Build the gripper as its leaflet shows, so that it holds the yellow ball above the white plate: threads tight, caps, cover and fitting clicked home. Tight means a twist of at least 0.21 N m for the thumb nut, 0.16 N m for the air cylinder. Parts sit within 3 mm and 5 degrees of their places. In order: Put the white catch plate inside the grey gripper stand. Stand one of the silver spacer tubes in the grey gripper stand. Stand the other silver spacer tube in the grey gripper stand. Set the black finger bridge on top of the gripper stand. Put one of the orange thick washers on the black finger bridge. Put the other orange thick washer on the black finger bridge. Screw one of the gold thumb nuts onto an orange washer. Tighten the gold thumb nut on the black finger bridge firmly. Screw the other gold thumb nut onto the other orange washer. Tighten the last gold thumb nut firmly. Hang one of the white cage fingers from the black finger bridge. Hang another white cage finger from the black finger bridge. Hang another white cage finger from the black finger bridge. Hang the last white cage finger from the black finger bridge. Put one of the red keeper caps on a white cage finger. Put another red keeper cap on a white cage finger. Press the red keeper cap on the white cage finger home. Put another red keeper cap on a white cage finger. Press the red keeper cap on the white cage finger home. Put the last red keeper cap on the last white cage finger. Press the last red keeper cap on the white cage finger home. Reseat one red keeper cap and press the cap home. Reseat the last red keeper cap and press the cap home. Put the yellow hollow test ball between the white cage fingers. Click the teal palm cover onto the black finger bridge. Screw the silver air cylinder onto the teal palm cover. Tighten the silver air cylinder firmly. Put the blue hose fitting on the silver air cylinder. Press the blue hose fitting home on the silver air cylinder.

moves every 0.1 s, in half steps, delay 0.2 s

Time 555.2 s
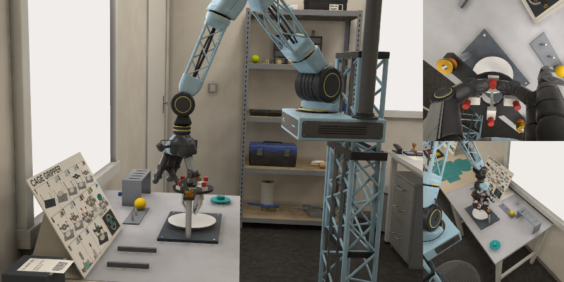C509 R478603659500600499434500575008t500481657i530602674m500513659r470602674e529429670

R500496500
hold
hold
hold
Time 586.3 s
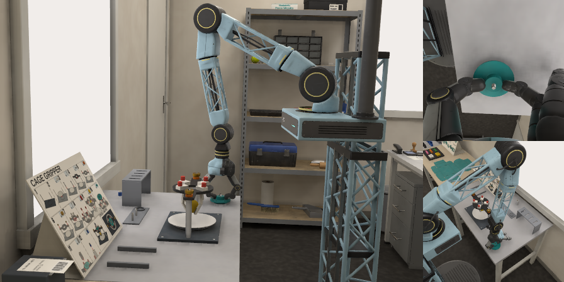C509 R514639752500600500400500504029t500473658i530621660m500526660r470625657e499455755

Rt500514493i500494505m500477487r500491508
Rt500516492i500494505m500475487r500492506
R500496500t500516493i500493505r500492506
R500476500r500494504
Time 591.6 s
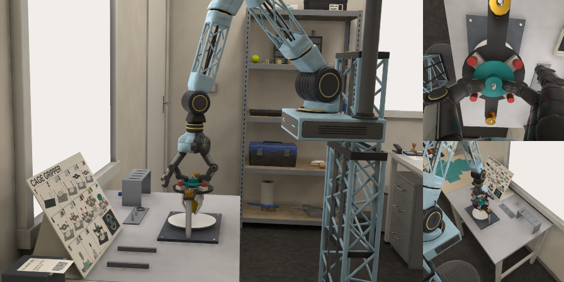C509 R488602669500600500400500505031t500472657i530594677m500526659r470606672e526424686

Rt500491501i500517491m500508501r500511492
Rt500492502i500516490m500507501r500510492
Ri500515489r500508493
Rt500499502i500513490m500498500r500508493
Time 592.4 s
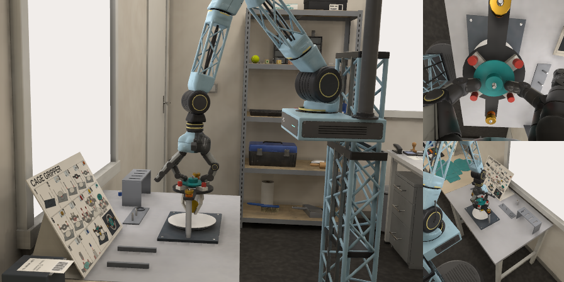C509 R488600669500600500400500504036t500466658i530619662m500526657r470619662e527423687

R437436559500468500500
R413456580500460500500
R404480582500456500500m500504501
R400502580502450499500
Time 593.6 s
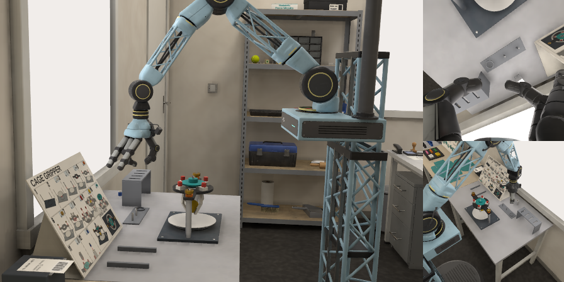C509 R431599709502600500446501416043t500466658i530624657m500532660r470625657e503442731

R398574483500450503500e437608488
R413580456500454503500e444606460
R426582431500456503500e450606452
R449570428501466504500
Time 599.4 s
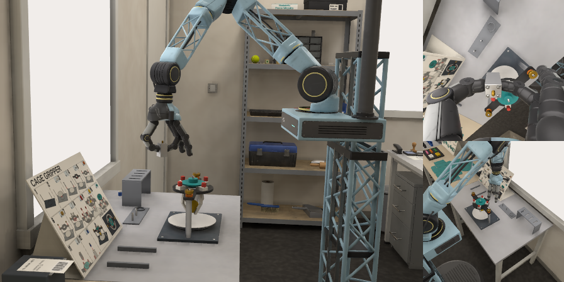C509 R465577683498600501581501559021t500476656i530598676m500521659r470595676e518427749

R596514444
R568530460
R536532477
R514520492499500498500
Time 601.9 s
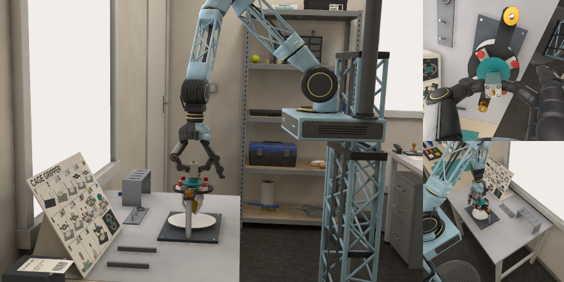C509 R488593668500600501600500497025t500474657i530598676m500523660r470595676e517425722

R498500501502606499500t500496500
R498498501500608500500m500502500
R500498503500610500500
R500498503500612500500t500501500
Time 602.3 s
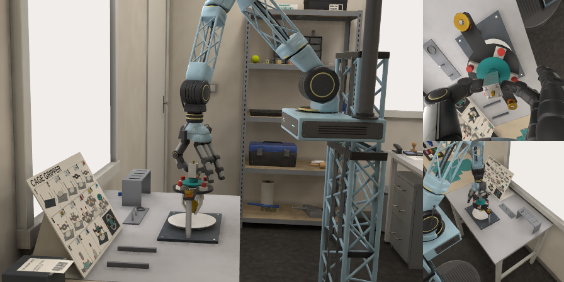C509 R488593668500600501569500427030t500471656i530598676m500526659r470595676e522421711

R497500502500612500500m500499499
R498500501500612500500
R501500502499614498500m500498499
R501500502499614498500
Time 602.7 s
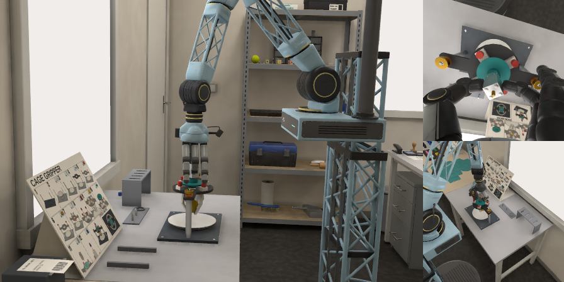C509 R487593669500600500492500400032t500471656i530598676m500527659r470595676e526419701

R502500503500612500500m500498499
R502498503500612500500m500497499
R501498502500612500500
R501500502500612500500
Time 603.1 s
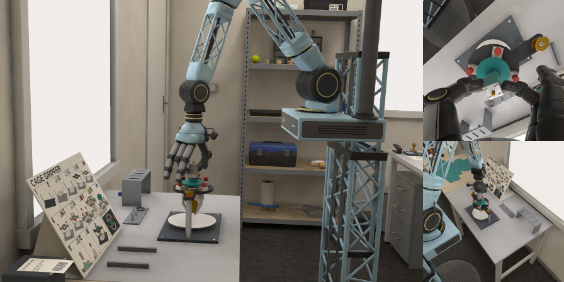C509 R488593669501600500420500440031t500471656i530598676m500526659r470595676e530418692

R503500500500612500500
R503498500500612500500m500497499
R503498500500612500500
R503500498500612500500t500501500
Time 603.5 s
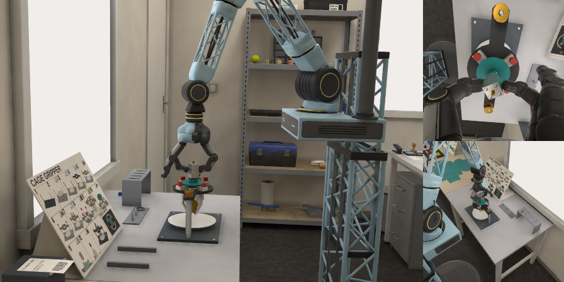C509 R488593669501600499402501520031t500471656i530598676m500526659r470595676e535418683

R503500498500612500500m500496499
R502500499500612500500
R502500499501612502500
R500500497501612502500
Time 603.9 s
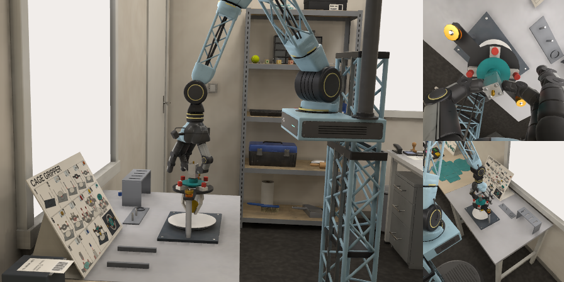C509 R488593669500600499450501587030t500472657i530598676m500526659r470595676e540419672

R500500497500610500500
R500500497500606500500
R499500498500604500500
R498500497500602500500
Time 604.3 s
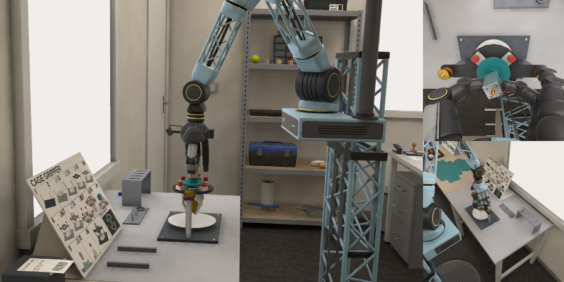C509 R489593668500600499531501595030t500471657i530598676m500525660r470595676e546423661

R499500498500600500500
R497500500500598500500
R497500500500592500500t500501500
R497500500502582499500
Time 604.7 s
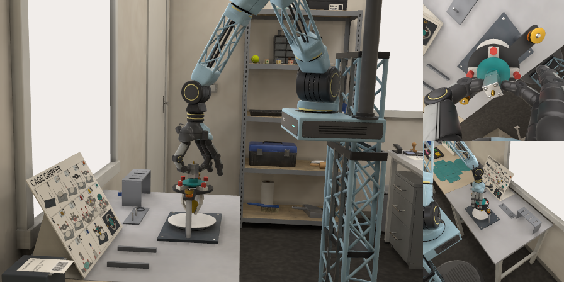C509 R489593668500600500588501548030t500472657i530598676m500525660r470595676e551427650

R498500501502552499500
R500500500501520502500
Rt500501499
Rm500496498
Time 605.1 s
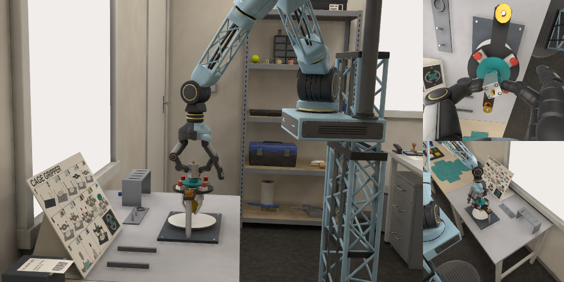C509 R488593668500600500600500500030t500472657i530598676m500525660r470595676e555431644

R498500501500496500500
R498500501500472500500t500496500i500511494m500502499r500512494
R501500502502438499500t500493501i500516490m500505499r500520489
R501498502502416499500t500493501i500520487m500507500r500520488
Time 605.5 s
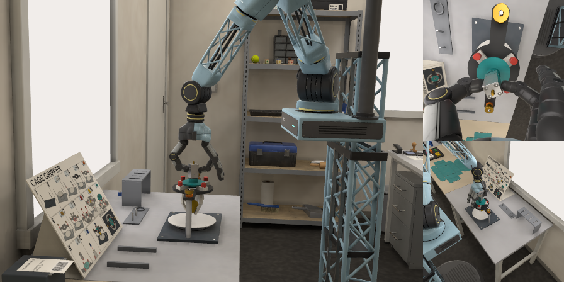C509 R488593668499600501600501503029t500472656i530598675m500525659r470595676e554430645

R501498502500406500500t500496501i500514490m500506501r500516489
R501500502500402500500i500511491r500511491
R500500503500400500500r500507494
R501500502500398500500r500503497
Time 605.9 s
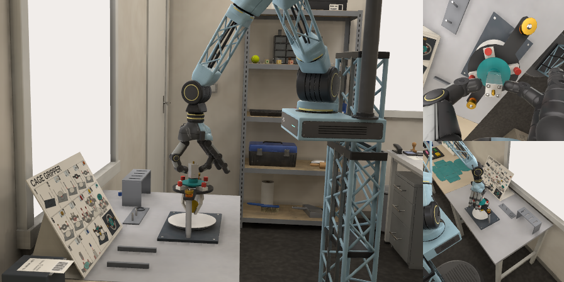C509 R488593668499600501579501561042t500466657i530619662m500532659r470620662e549425655

R501498502500396500500i500505496r500505496
R500498503502394499500
R500500503502392499500i500504496r500503497
R498500501500390500500
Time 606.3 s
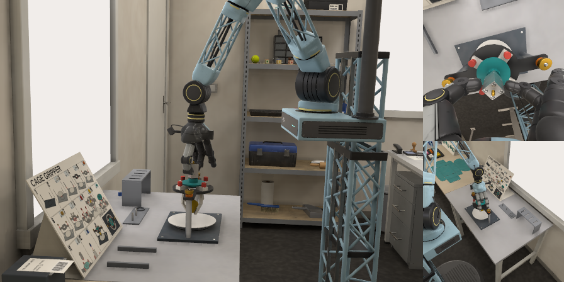C509 R488593668499600500514500599043t500465658i530622660m500532660r470623659e544421666

R500500503499388498500
R500500503499384498500
R498500501500384500500
R498498501500384500500
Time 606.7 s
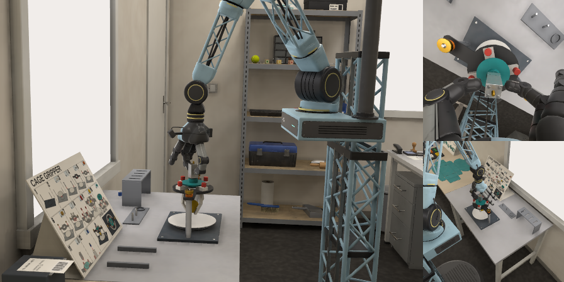C509 R488593669500600500436500577043t500465658i530624657m500532660r470625657e537419678

R498498501500384500500
R498500501500384500500
R498500501500384500500
R499500498500384500500
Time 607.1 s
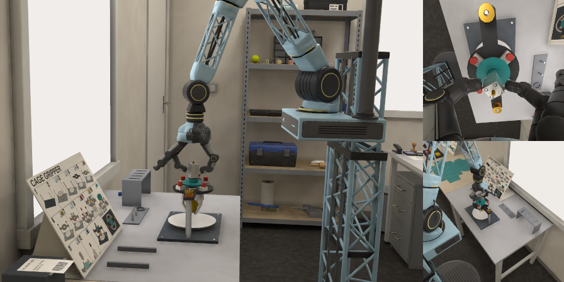C509 R488593669500600500400500499043t500465658i530624657m500532660r470625657e533418688

R499500498500384500500
R498500501502384499500e478506540
R500500500502384499500
R500500497500384500500
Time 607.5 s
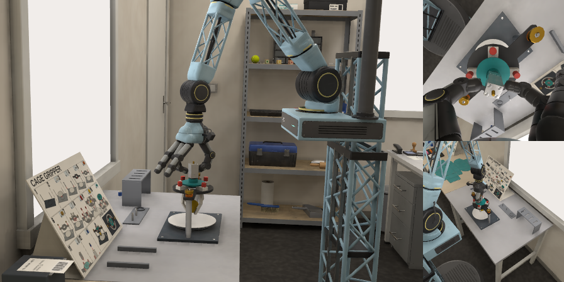C509 R488593669500600500437500422043t500465658i530625657m500532660r470625657e528419697

R499502498500382500500
R500502500500382500500
R502500499500386500500
R502500499500388500500
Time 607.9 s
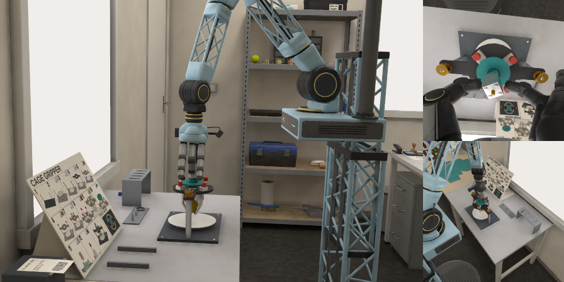C509 R487593669500600501520501402043t500465658i530625657m500532660r470625657e523421707

R502500499500390500500
R500500500500394500500
R501500502500400500500
R503500500500410500500
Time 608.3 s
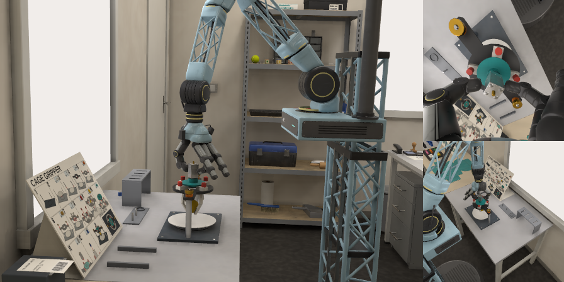C509 R487593668500600501586501450043t500465658i530625657m500532660r470625657e518424718

R502500499500434500500
R502500499500470500500
hold
hold
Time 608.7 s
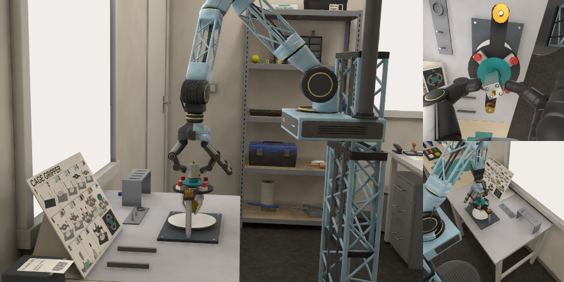C509 R488593668499600501600500505043t500465658i530625657m500532660r470625657e515426725

hold
Rt500505500m500497500
Rt500506500m500496500
Rm500496500
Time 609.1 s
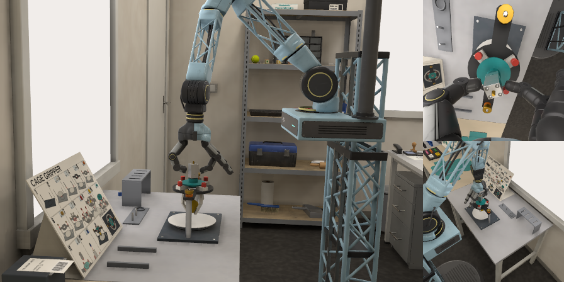C509 R488593668499600501600500505043t500465658i530625657m500532660r470625657e515426725

Rt500501500m500498500
Rt500505498i500495504m500491497r500495504
Rt500501500i500501500m500498501r500500501
Rt500502499i500499501m500495499r500499501
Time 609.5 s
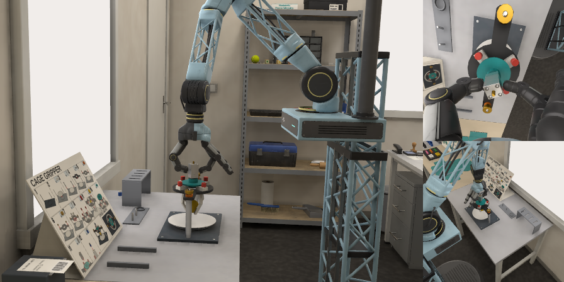C509 R488593668499600501600500505034t500470658i530624657m500528659r470625657e515426725

Rt500502499i500493506m500495498r500493506
R498500501500518500500t500499500i500493506m500499500
R497500500500550500500t500500501i500492506m500499500r500492506
R497500500500580500500i500493505r500494505
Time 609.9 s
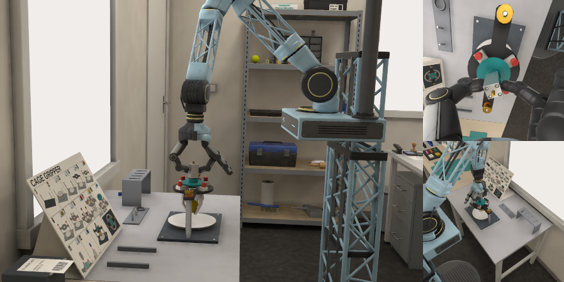C509 R488593668500600500600500504028t500473657i530620661m500525659r470619661e516426724

R498500501500598500500i500494504r500495503
R498500501500606500500i500497502m500499500r500498501
R498500501499610498500i500501499r500503498
R497500502499612498500i500504497m500500501r500505497
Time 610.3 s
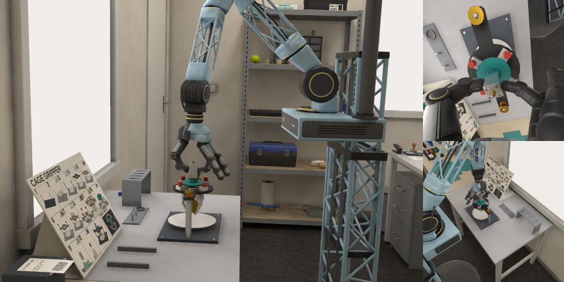C509 R488593668500600501584501446029t500472658i530612667m500525659r470611668e520423715

R498500504500614500500t500499500i500506496r500504497
R500500503502616499500i500512491m500501500r500509492
R501500502500618500500
R500500503500618500500r500510491
